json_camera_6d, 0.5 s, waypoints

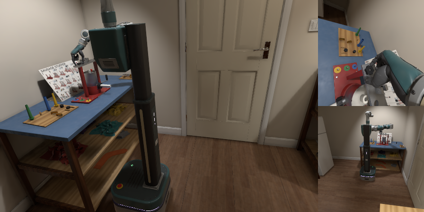R -625 -335 1486, 7 90 43, -84 29 -45, 23, tips 14 20 124, 15 74 126, 6 43 74, -9 40 66, -21 39 59. Base. Camera 1349, -7 -90 -43
{"arm": {"position": [-0.625, -0.335, 1.486], "rotation": [0.531, 0.332, -0.780, -0.844, 0.286, -0.453], "gripper": 0.023, "thumb": [0.014, 0.020, 0.124], "index": [0.015, 0.074, 0.126], "middle": [0.006, 0.043, 0.074], "ring": [-0.009, 0.040, 0.066], "little": [-0.021, 0.039, 0.059]}, "base": [0.000, 0.000, 0.000]}

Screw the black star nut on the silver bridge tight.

{"arm": {"position": [-0.626, -0.334, 1.486], "rotation": [0.998, -0.062, -0.033, -0.003, 0.431, -0.902], "gripper": 0.024, "thumb": [0.015, 0.020, 0.124], "index": [0.014, 0.074, 0.126], "middle": [0.006, 0.044, 0.074], "ring": [-0.009, 0.040, 0.065], "little": [-0.021, 0.039, 0.059]}, "base": [0.000, 0.000, 0.000]}
